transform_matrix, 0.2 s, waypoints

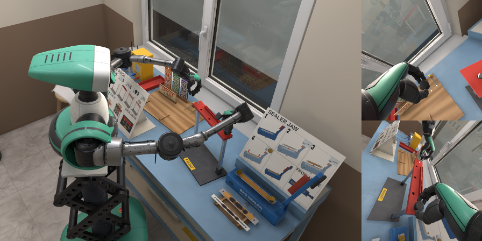R 619 -30 325, 1 2 -100, -2 100 2, 22, tips 15 26 125, 24 63 126, 6 62 125, -10 43 56, -22 42 51. L 532 335 278, -1 3 -100, -90 -44 -1, 22, tips 15 -28 124, 24 -66 125, 6 -64 125, -10 -43 56, -22 -42 50. Base. Camera 202 -1042 1317, 14 73 -66, 99 -15 4
right matrix: -1.000 -0.015 0.006 0.619 -0.015 1.000 0.024 -0.030 -0.006 0.024 -1.000 0.325; gripper: 0.022; thumb: 0.015 0.026 0.125; index: 0.024 0.063 0.126; middle: 0.006 0.062 0.125; ring: -0.010 0.043 0.056; little: -0.022 0.042 0.051
left matrix: 0.436 -0.900 -0.006 0.532 -0.900 -0.436 0.026 0.335 -0.026 -0.006 -1.000 0.278; gripper: 0.022; thumb: 0.015 -0.028 0.124; index: 0.024 -0.066 0.125; middle: 0.006 -0.064 0.125; ring: -0.010 -0.043 0.056; little: -0.022 -0.042 0.050
base: 0.000 0.000 0.000

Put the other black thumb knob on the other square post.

right matrix: -1.000 -0.015 0.006 0.620 -0.015 1.000 0.025 -0.030 -0.007 0.024 -1.000 0.324; gripper: 0.007; thumb: 0.018 0.042 0.121; index: 0.022 0.052 0.122; middle: 0.006 0.058 0.123; ring: -0.010 0.043 0.055; little: -0.021 0.042 0.051
left matrix: 0.519 -0.854 -0.026 0.534 -0.854 -0.520 0.032 0.280 -0.041 0.005 -0.999 0.315; gripper: 0.007; thumb: 0.015 -0.041 0.121; index: 0.023 -0.060 0.124; middle: 0.006 -0.056 0.122; ring: -0.010 -0.042 0.056; little: -0.021 -0.041 0.051
